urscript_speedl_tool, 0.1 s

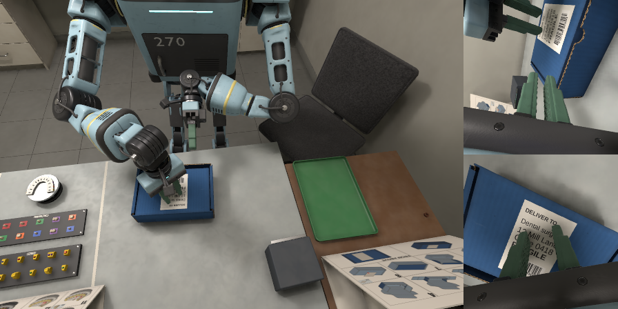R -144 685 296, 13 98 -15, -74 0 -67, 30. L -97 658 451, 7 35 -94, -3 94 34, 10. Base. Camera 1607, 3 84 54, 100 -4 0

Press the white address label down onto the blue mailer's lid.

speedl(in_tool([-0.026, -0.006, 0.057, 0.00, 0.00, 0.00]), a=5) # right
rq_move(185) # right
speedl(in_tool([0.000, 0.000, 0.000, 0.00, 0.00, 0.00]), a=5) # left
rq_move(232) # left
set_base([0.000, 0.000, 0.00])
